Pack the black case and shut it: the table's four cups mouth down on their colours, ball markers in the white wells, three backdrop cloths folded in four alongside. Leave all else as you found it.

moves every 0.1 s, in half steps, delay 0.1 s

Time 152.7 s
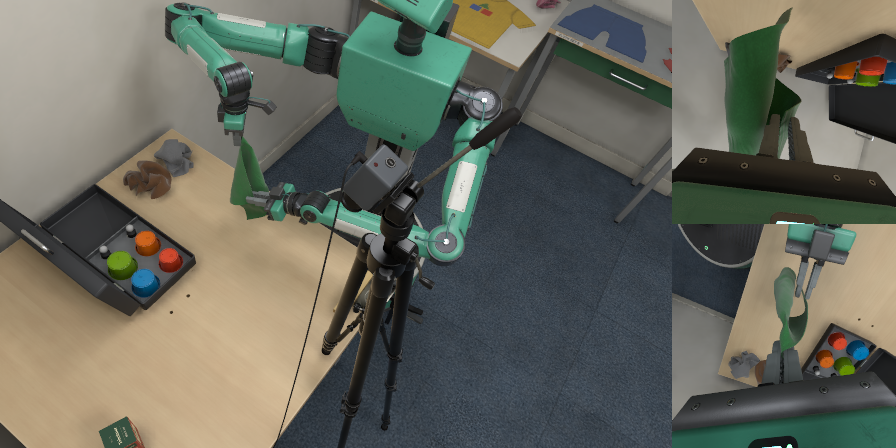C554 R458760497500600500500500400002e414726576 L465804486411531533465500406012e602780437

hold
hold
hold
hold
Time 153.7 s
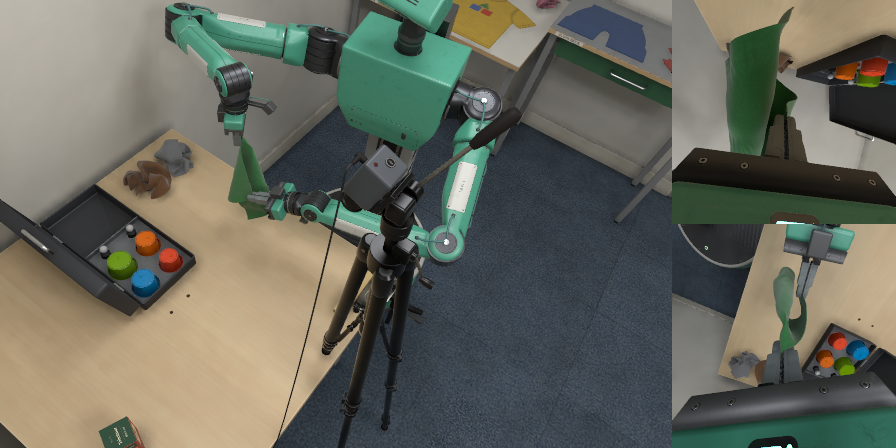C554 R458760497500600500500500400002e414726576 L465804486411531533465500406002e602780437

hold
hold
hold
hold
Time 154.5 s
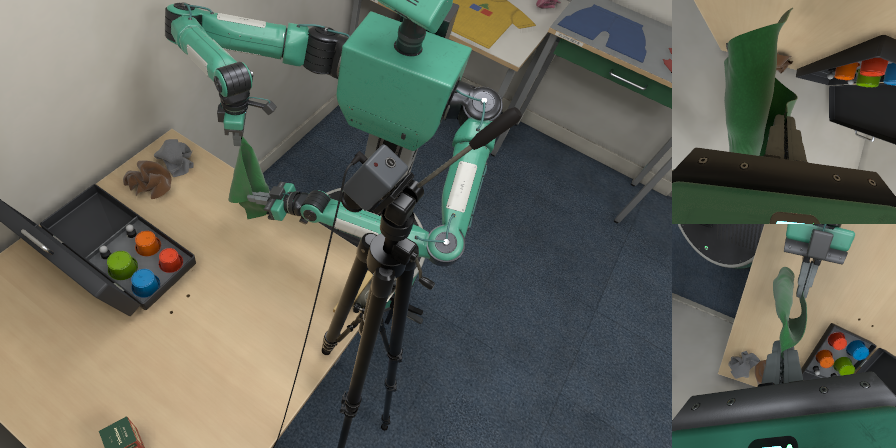C554 R458761497500600500500500400002e414726576 L465804486411532534465500406002e602779437

R515514500497508495500 L536502488492504484500e508430469
R518518501496512493500 L543504484490504481500
R518520501496512493500 L547502485491506479500
R518520501496512493500 L549504485489506477500
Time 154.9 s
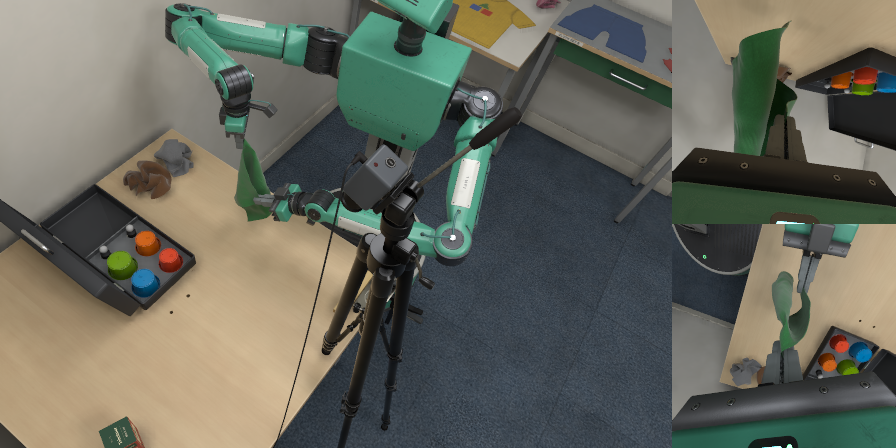C554 R461764497504600498493498400002e413727578 L472805483416543534462500407002e605766431

R516520500496512493500 L547504485489506477500
R516520500496512493500 L547504485489506477500e504426484
R518520501496514493500 L547502485489506477500e505428487
R518518501496514493500 L547500485489506477500e506442491
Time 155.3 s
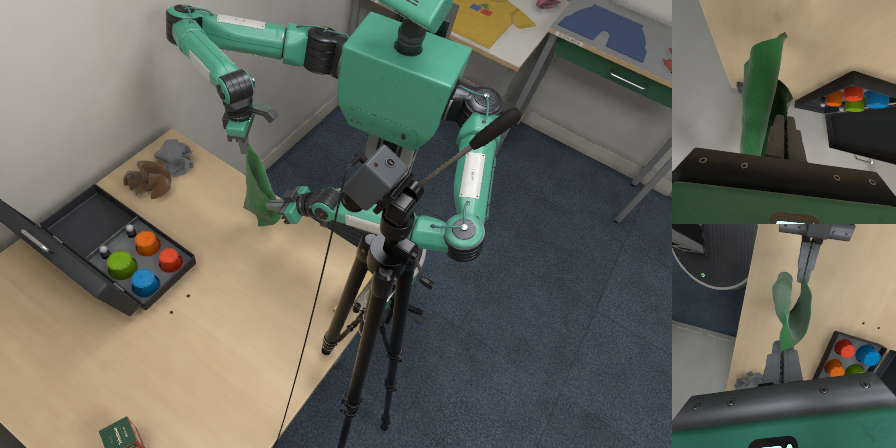C554 R464769497509599494485496401002e413729580 L482806480426559533458499409002e607751427

R518520501496512493500 L547498487491506477500e508452494
R516520500496512493500 L545496486491506479500e507456496
R516520500496512493500 L542492488489506479500
R516518500496512493500 L540488489489506479500
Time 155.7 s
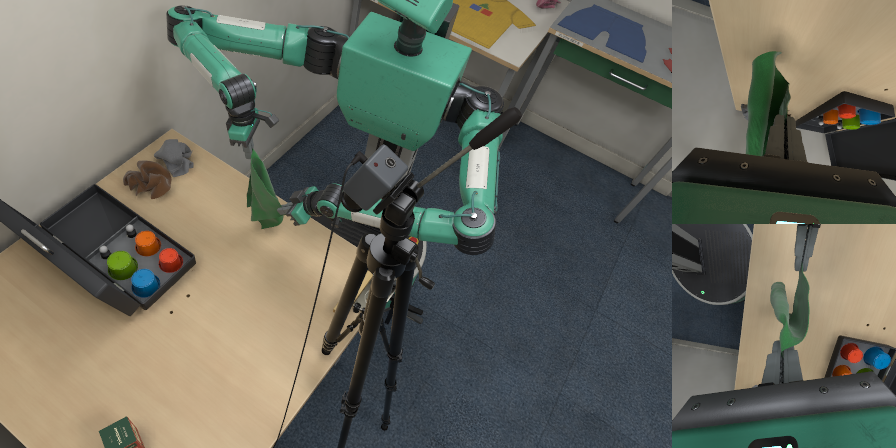C554 R467773496513599491475494403002e413731582 L491806476438572531455500411002e609741426

R518520502498514491500 L537486491487506476500
R516516500498514491500 L533484492487506478500
R515516500498512491500 L533482494487506478500
R515518500498512491500 L533480494487506478500
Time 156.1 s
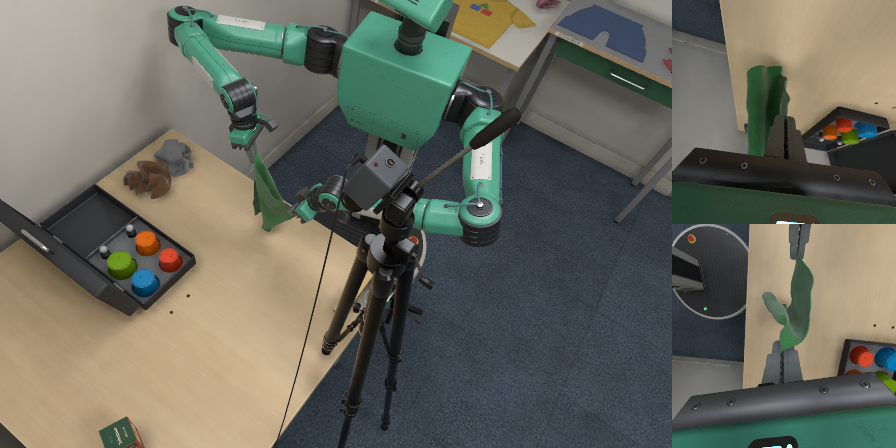C554 R470778496518598488466494406002e413733583 L498804474451583527451499413002e608731426

R516518502498512491500 L531478493487506478500
R516518502498512491500 L530476495486504480500
R516518502498514491500 L530472495486504480500
R516516500498514491500 L530472495489506479500
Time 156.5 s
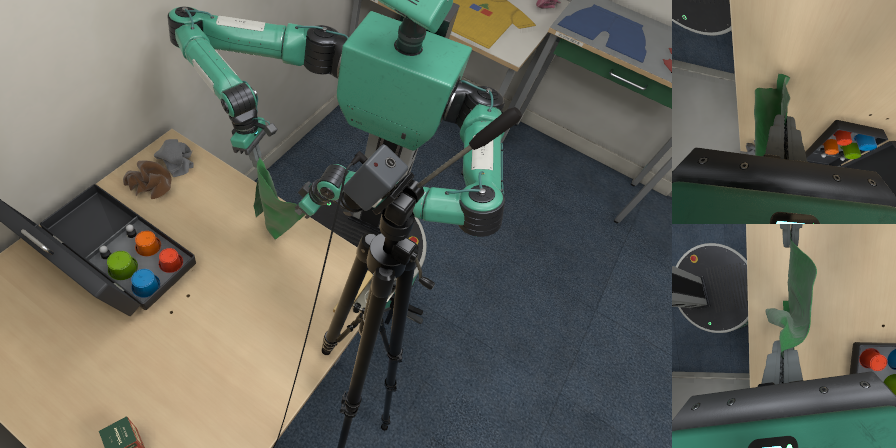C554 R472782496524596485458496410002e413735585 L504799473465592519448499414002e606722428

R516516500498512491500 L528472495489506479500
R514518501498512493500 L528472495487504478500
R514518501498512493500 L528472495487504478500e482454516
R516516502498512491500 L528472495486506480500
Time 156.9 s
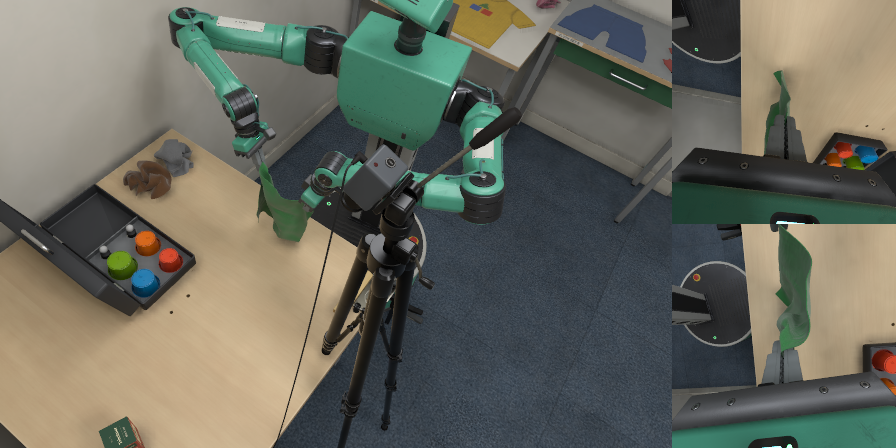C554 R475786496527594481449497414002e413737587 L510793471481597512445499416002e603713430

R514512501500510494500 L526476496490506483500
R510508500499508496500 L519482499493504488500
R506506500 L511490499496502493500
L506496500
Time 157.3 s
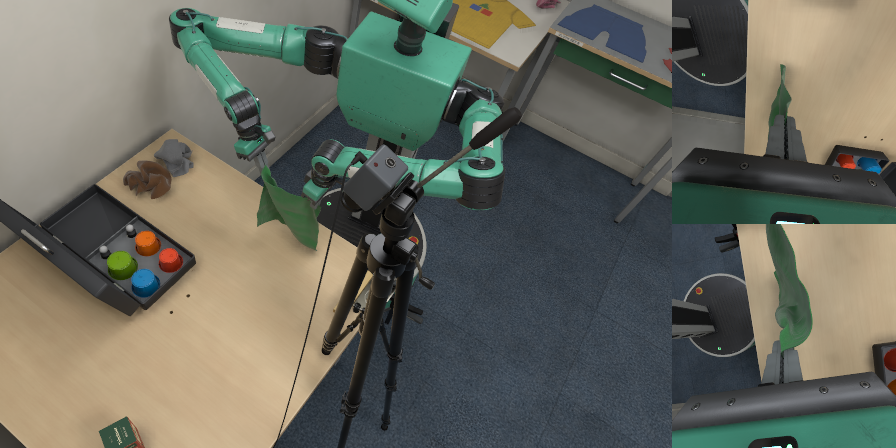C554 R477789496530593478444499417002e413738588 L514789470492599506443500418002e601707433

hold
hold
hold
hold
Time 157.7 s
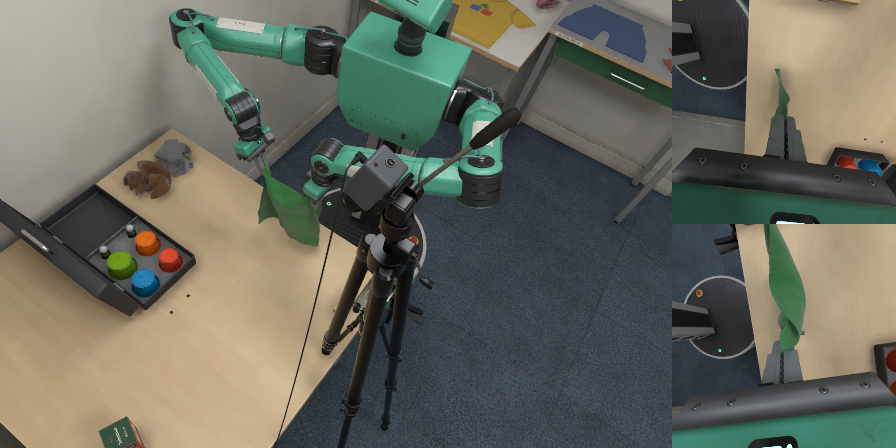C554 R477789496530593478444499417002e413738588 L514789470493600505442500418002e601707433

hold
hold
hold
hold
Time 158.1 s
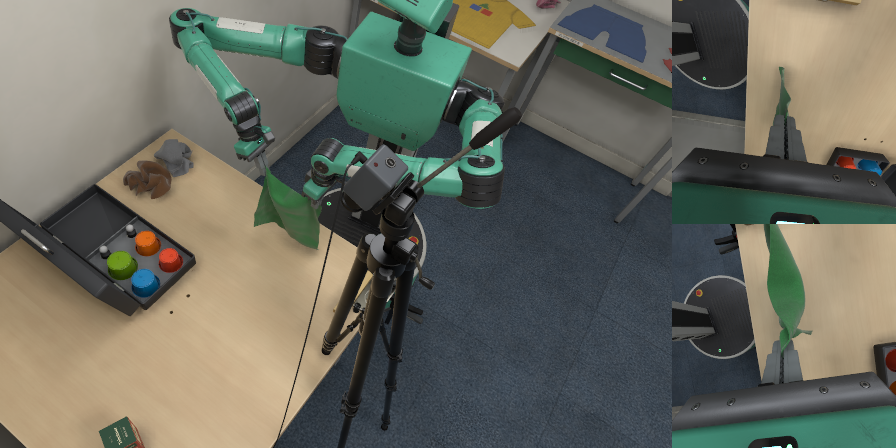C554 R477789496530593478444499417002e413738588 L514789470493600505442500418002e601707433

hold
hold
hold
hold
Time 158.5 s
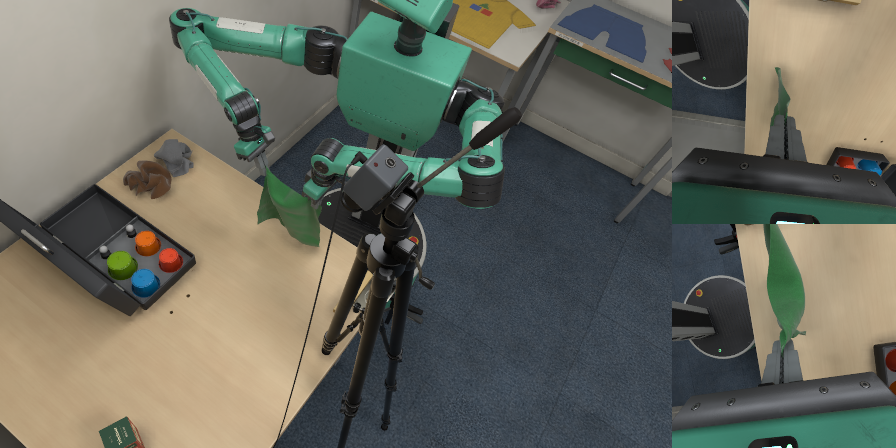C554 R477789496530593478444499417002e413738588 L514789470493600505442500418002e601707433

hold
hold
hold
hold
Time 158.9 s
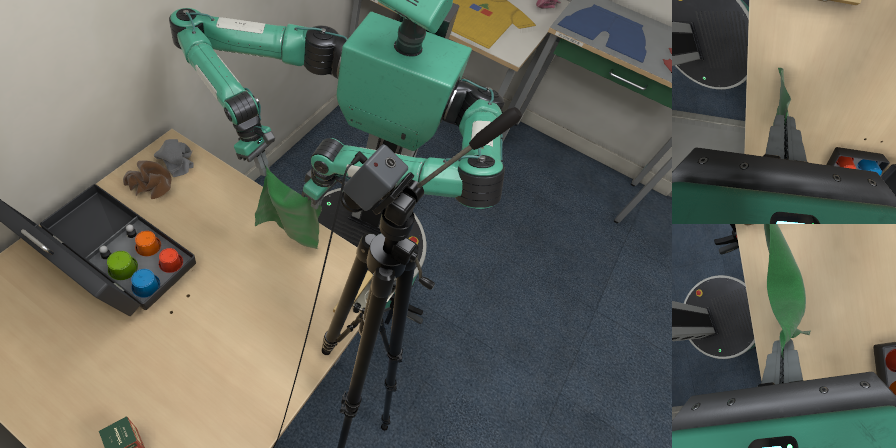C554 R477789496530593478444499417002e413738588 L514789470493600505442500418002e601707433

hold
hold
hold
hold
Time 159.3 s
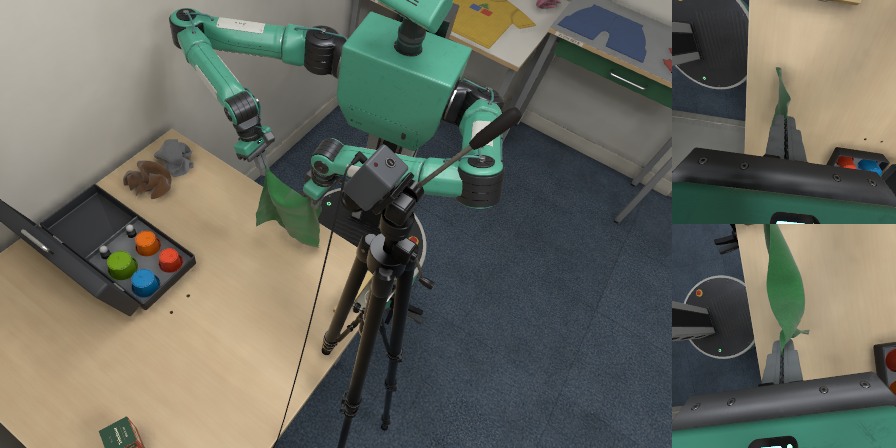C554 R477789496530593478444499417002e413738588 L514789470493600505442500418002e601707433

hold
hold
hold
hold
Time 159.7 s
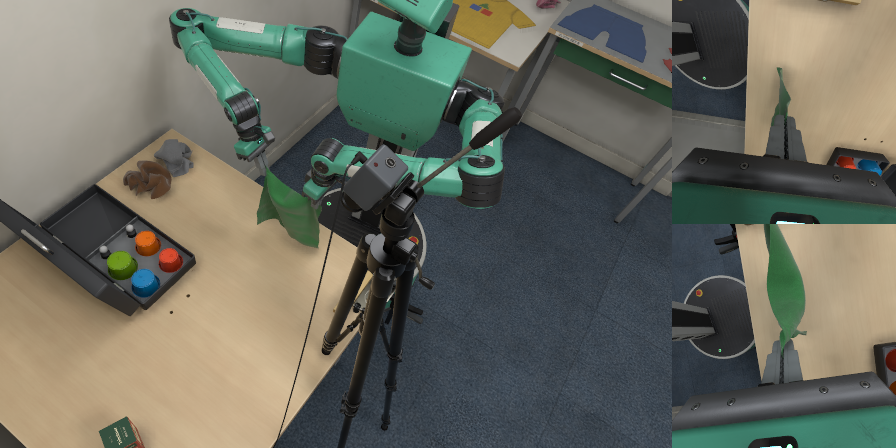C554 R477789496530593478444499417002e413738588 L514789470493600505442500418002e601707433

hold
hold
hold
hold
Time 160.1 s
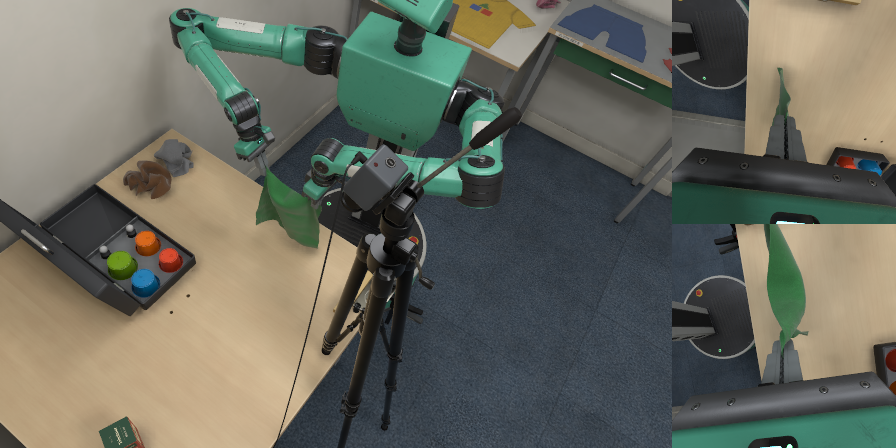C554 R477789496530593478444499417002e413738588 L514789470493600505442500418002e601707433

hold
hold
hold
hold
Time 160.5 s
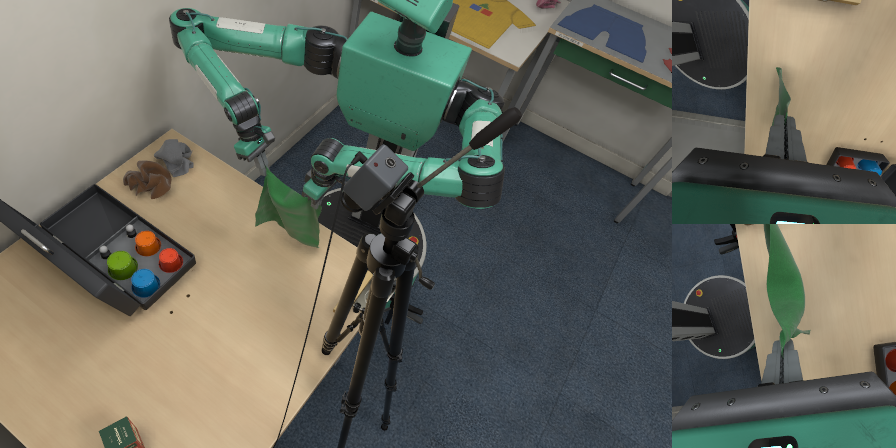C554 R477789496530593478444499417002e413738588 L514789470493600505442500418002e601707433

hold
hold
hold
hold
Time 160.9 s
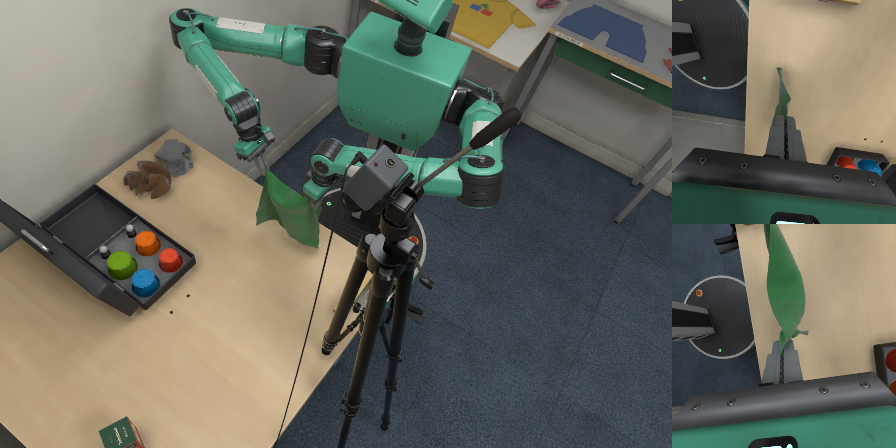C554 R477789496530593478444499417002e413738588 L514789470493600505442500418002e601707433

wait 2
R501496502 L504496501
R501496502500502500500 L504496499
R499494504 L507494498
R497494505 L509494496
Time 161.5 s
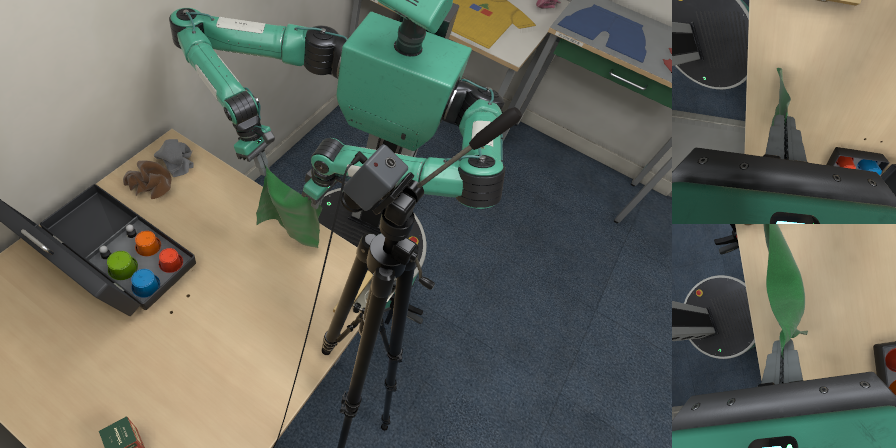C554 R477789496530593478443499418002e414738589 L514789470493600505442500418002e601707432

R497494505 L509494496
R497494505502500499500 L509494498
R499494504 L507496498
R500496502500502500500 L505496497
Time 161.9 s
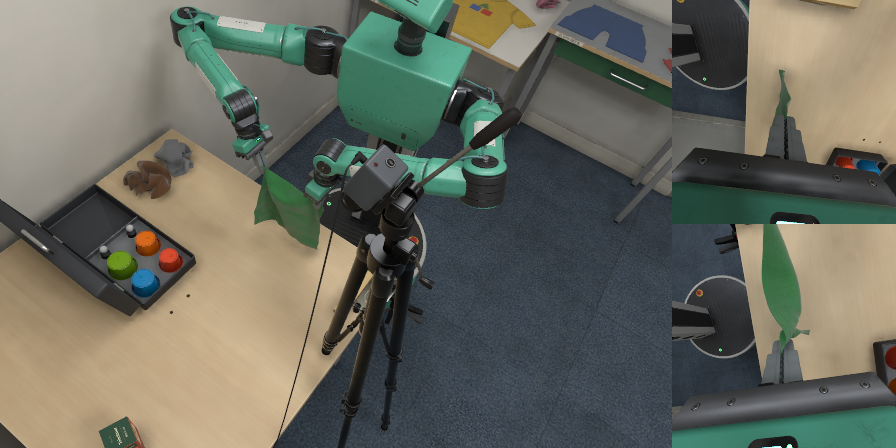C554 R475788497531593479443500418002e414738590 L516788469492600505442500418002e603707432

hold
R501498502
hold
hold
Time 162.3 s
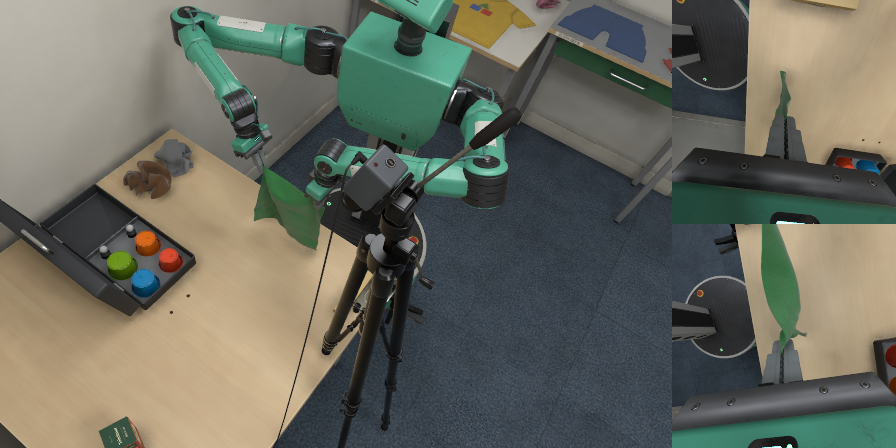C554 R475788498531593478442500418002e414738591 L516788469493600505442500418002e603707432

hold
hold
hold
hold
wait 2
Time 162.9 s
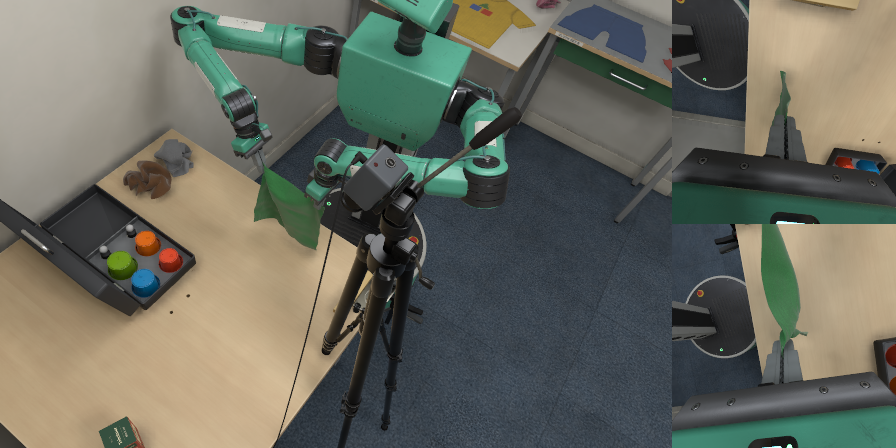C554 R475788498531593478443500418002e414738591 L516788469493600505442500418002e603707432

hold
R501498502503500503500 L504498501498498500500
R500498502506500508500e497490479 L504496501e498498501
R497500503509500513500 L506496501499500498500e495496503
R497500505510500517500 L506496500499500498500
R497502505512500519500 L504496499497500497500
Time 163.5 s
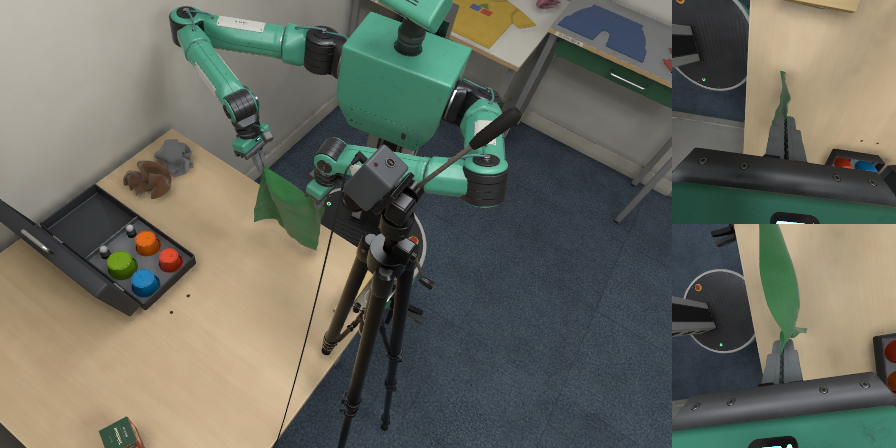C554 R474788498525595483443501418002e413736586 L516787469494600504443500418002e603706433

R497502505512500519500 L504496499497500497500
R497502505512500517500 L506496501
R497500505512500517500 L506496501499500498500
R497498503511500515500 L506494500499500498500
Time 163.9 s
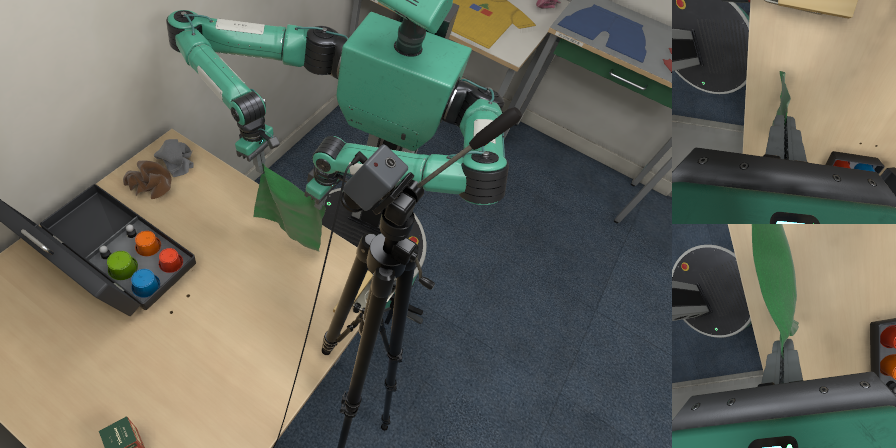C554 R473789499512599492443500418002e413735578 L517787469495600503443499418002e602705433

R499498504508500510500 L504496499499500498500
R499498504505500505500
R501498502
hold
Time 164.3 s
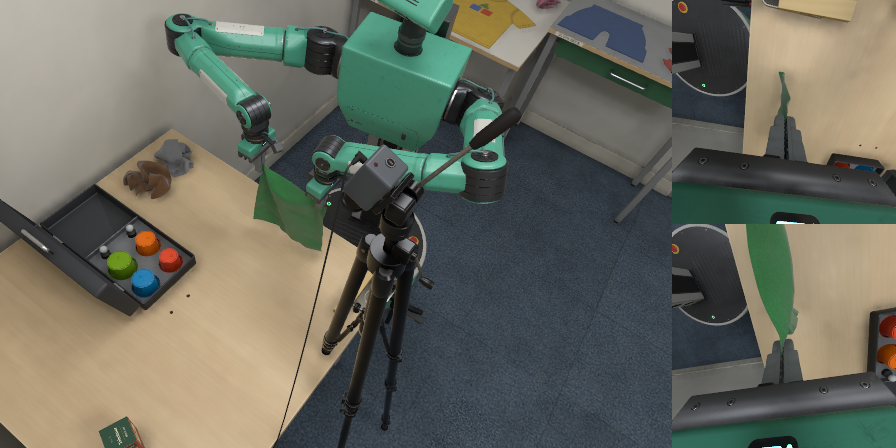C554 R472789499506600497443501418002e413734575 L517787468497600502443500418002e601704434

hold
hold
hold
hold
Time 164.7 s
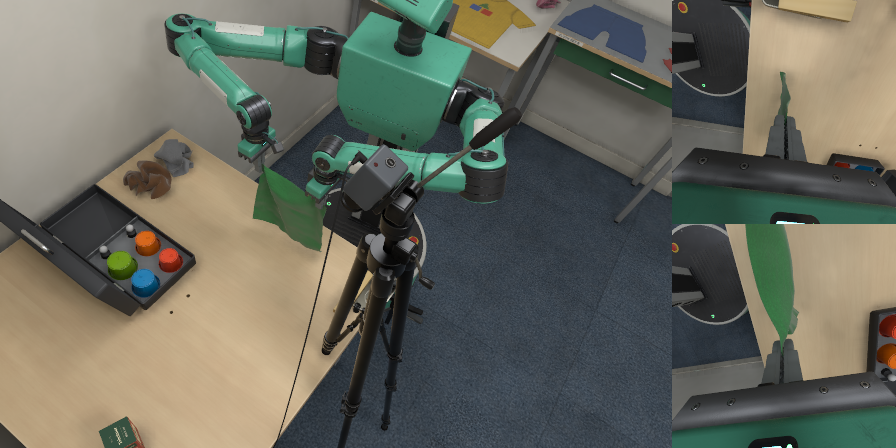C554 R472789499506600497443501418002e413734575 L517787468497600502443500417002e601704434

hold
hold
hold
R510500511501500502500 L512498511
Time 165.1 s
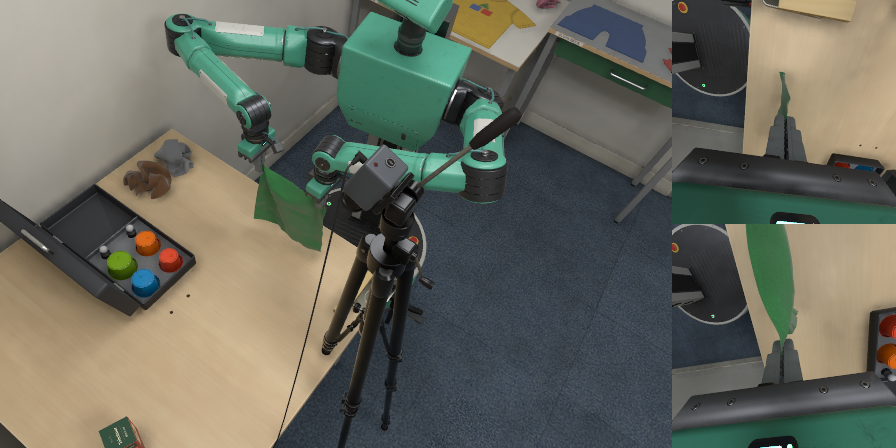C554 R472789499506600497443501418002e413734575 L517787468497600502443500418002e601704434

R516504520502500507500 L520500519500502500500
R518510527504500509500 L523504524
R517514523504500509500 L518510519
R503524505 L504520501
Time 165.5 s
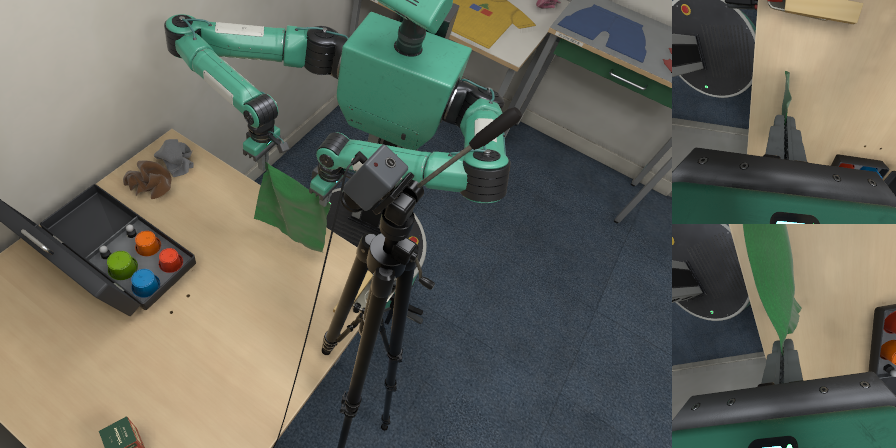C554 R475791504501600499443499418002e413734573 L521788472497600502443500418002e602704433

R489530485 L490528481
R481534470502500500500 L483534471
R479534468e501506480 L479536468
R480532466 L480534466
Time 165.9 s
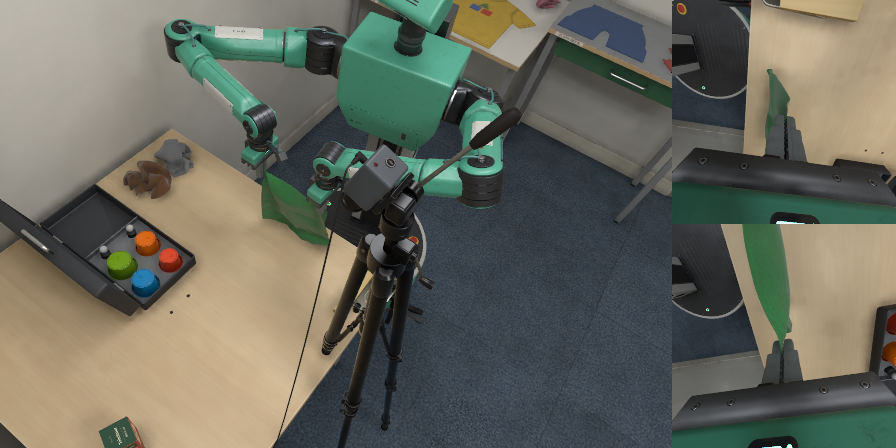C554 R471798499500600500443500418002e413736570 L517795467497600502443500418002e600709432

R479530468 L480532466
R479532468 L479530468
R478530466 L478530466
R478528464 L476530463
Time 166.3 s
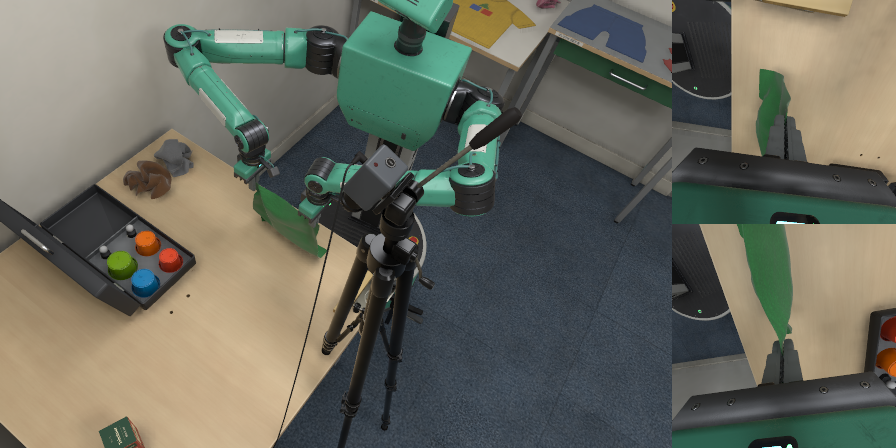C554 R466805492500600500443500418002e413739567 L512801460497600502443500418002e597715432

R478528464 L478530464
R478528466 L478528466
R478528466 L478528466e479524503
R476526463 L476528465
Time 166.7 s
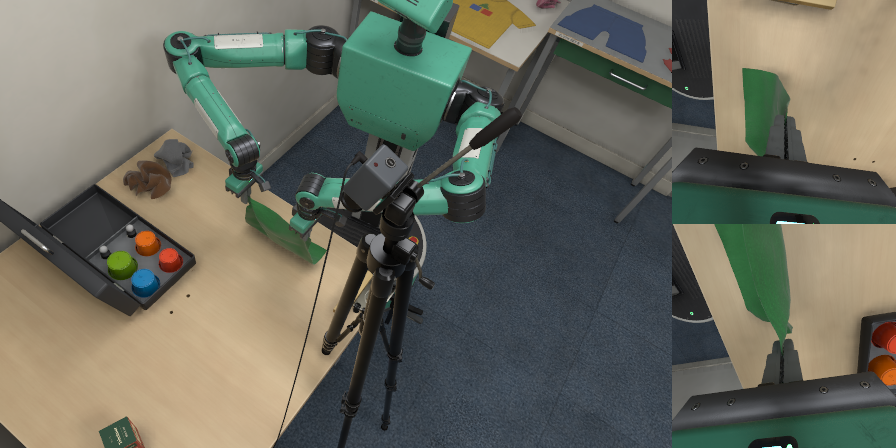C554 R461812484500600500443500418002e414741562 L507808452497600502443500418002e594720432

R476526463e505506472 L476526463
R476524463e504504474 L477524461
R477522461e504504474 L477522461
R475522461 L477522461
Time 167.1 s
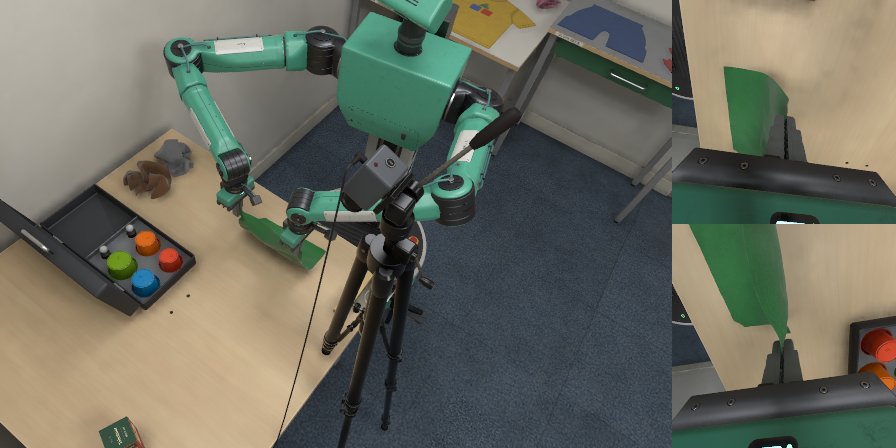C554 R456817476500600500443500418002e415743557 L501814444497600502443500418002e590725432

R475520461 L475520461
R475518461 L475520461
R473518460 L473520460
R473520460 L473520460
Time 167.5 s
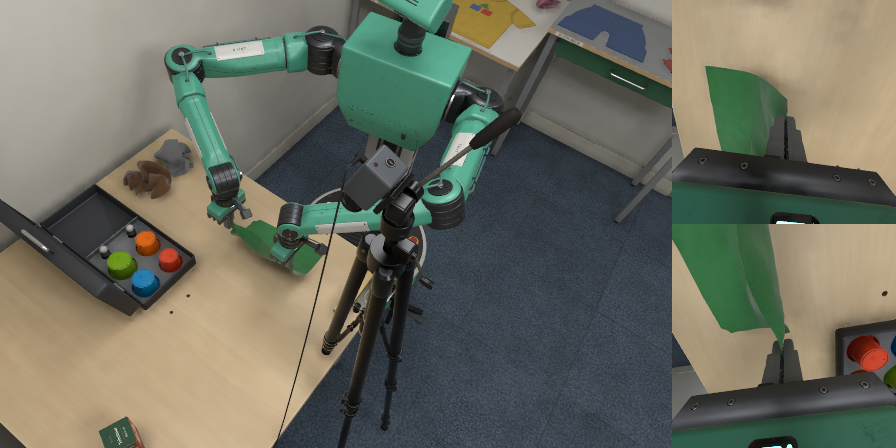C554 R450822467500600500443500418002e417745552 L495818436497600502443500418002e585731434

R473520458 L473520460
R475518459 L475518461
R477516461 L476518463
R479514468 L481514468
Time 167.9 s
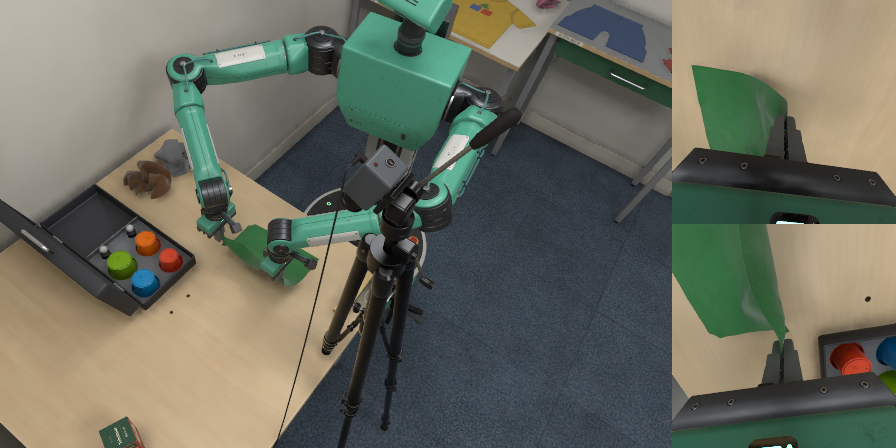C554 R444826459500600500443500418002e419747545 L489823427497600502443501418002e579737436

R485512478 L485510478
R493504488 L493504488
hold
R502496500
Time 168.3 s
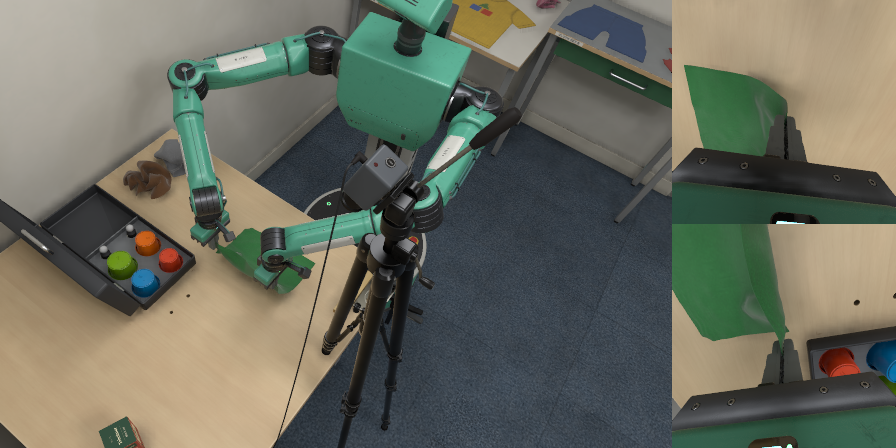C554 R441828455500600500443500418002e420748543 L487824424497600502443500418002e577740438

hold
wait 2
L502498500
L500498500
hold
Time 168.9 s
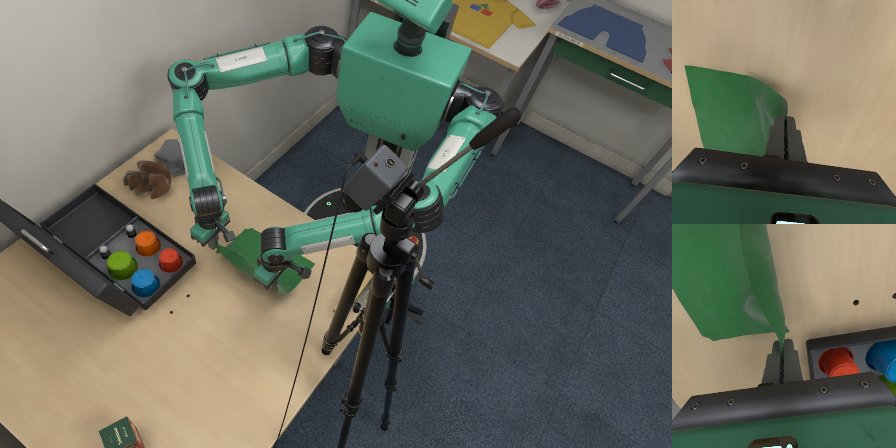C554 R441828455500600500443500418002e420748543 L487824424497600502443500418002e576740438

L502498500
hold
hold
R508498508498500501500 L510498509498500501500
R512496517493500502500 L517498521493500504500
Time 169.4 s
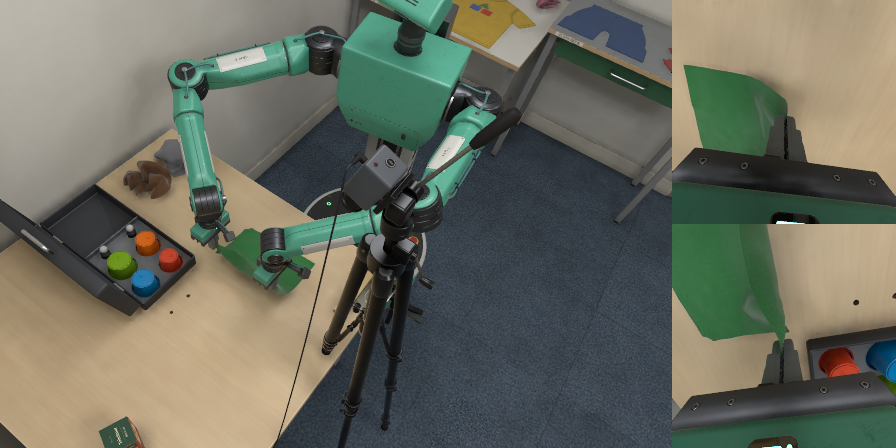C554 R441828455500600500443500418002e419748543 L487824424497600502443500418002e577740437

R518496525490500506500 L525496531490502506500
R521496530488502507500 L530496538490502508500
R523500533487502509500 L531498539490500508500
R523502533487500509500 L531500539490500508500e523468491
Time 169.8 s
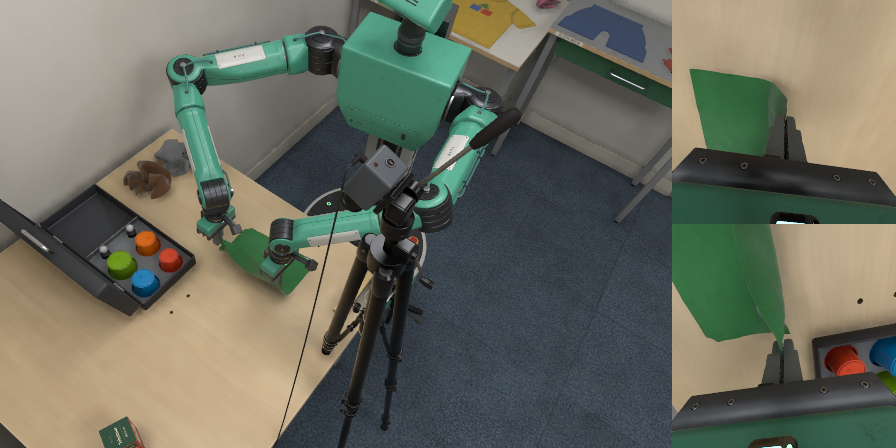C554 R445828461495600492443491418002e417748550 L492824430492600495443491419002e584734434

R521504530487500509500e494498525 L530504538487500509500e518472494
R522508528485500509500e494498523 L530508538487500509500e514480495
R520510528485500509500 L528512536487500509500
R520512526485500509500 L527514533487500509500
